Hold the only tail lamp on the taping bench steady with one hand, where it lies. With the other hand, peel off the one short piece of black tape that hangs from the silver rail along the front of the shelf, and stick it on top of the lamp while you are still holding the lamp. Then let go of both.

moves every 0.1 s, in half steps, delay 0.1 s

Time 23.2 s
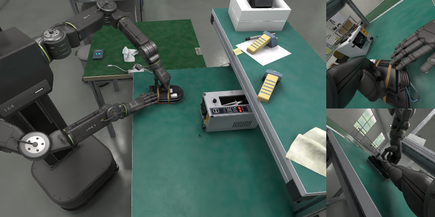C550 R473698417539587530570451553025t547587563i522620581m503629585r485622582l467604571e387659341 L494686437494600506424492565006t514474590i515448591m506464562r492467556l482467550e429618500

hold
L498494501
R496500499 L498488501i499498502
R496484499m500497503 L498480501
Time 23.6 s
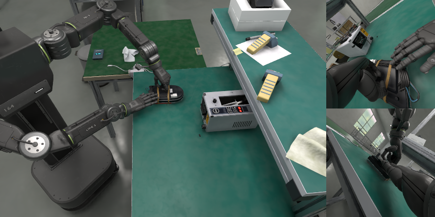C550 R473698417539587530570451553025t547587563i522620581m503629585r485622582l467604571e387659341 L494686437494600506425492565006t514474590i515448591m506464562r492467556l482467550e429618500

R492466498 L495470503i500499500
R479440492i500495505 L488448507500500492500i500501499
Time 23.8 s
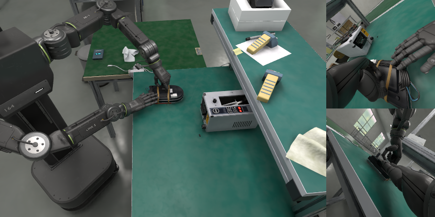C550 R473698417539587530570451553024t547587563i522620582m503629586r485622582l467604571e386659340 L494684437494600506424491565007t514474590i514446593m506464562r492467556l482467550e428618500

R464420486i501500500m500501499 L480426513500500484500
R446416479i501504497m500502498 L469414523501500475500e431500531
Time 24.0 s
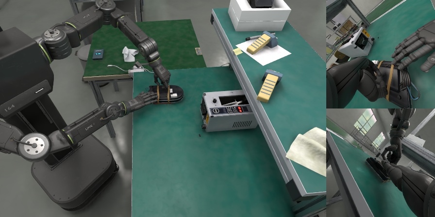C550 R472694416538588529570452553021t547587563i522616586m503627588r485622582l467604571e387658338 L494681438495600506424492565007t514474590i514446593m506464562r492467556l482467550e427618501

R433422473i500504496 L459414530502500471500e416504535
R420438468i500503497 L450422538502500469500
